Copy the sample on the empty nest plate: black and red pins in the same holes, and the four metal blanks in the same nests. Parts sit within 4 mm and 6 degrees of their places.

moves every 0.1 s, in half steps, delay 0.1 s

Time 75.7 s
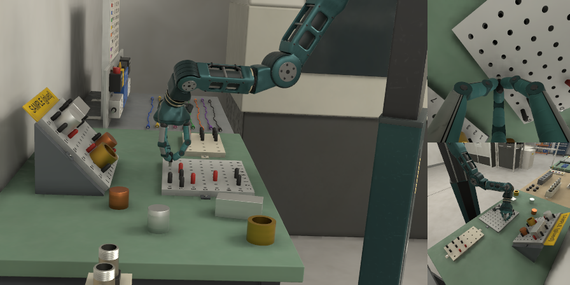C514 R477609650500600500553500415005t500490651i511506651m491505651e549546656

hold
R500502498
R500506498
R500508498
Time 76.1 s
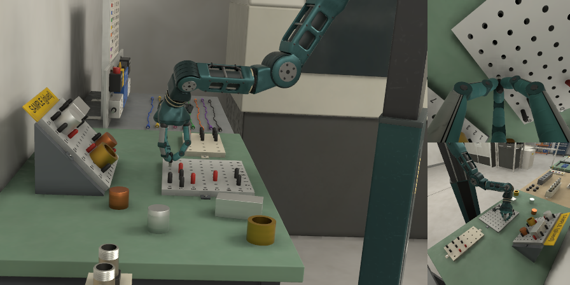C514 R477609650500600500553500415005t500490651i511506651m491505651e549546656

R500510498
R500510500
R500510500
R500510500
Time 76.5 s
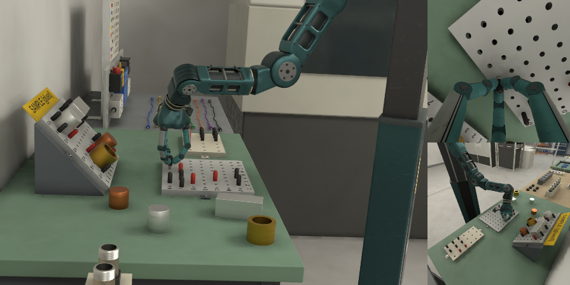C514 R477612650500600500553500415005t500490651i511506651m491505651e549546656

R500508500
R500508500
R500510500
R500508500
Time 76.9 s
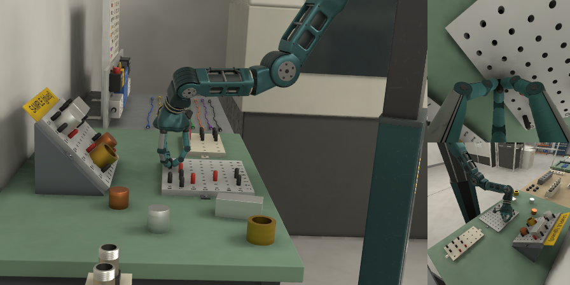C514 R477614650500600500553500415005t500490651i511506651m491505651e548546656

hold
hold
Rt500516491i480488486m520489486
Rt500506497i492495496m508495496
